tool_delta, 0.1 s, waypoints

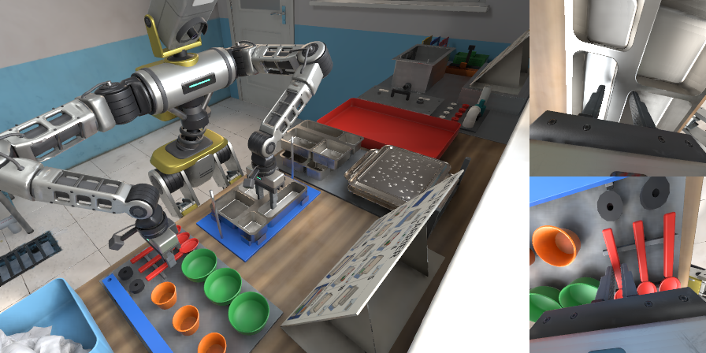R -293 608 457, 0 100 1, -74 0 68, 13. L -34 607 663, 0 100 0, -74 0 68, 44. Base. Camera 1448, -4 61 79, 100 7 0

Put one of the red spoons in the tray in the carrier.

R499500486501500499487 L500500488500501500500 B500500500
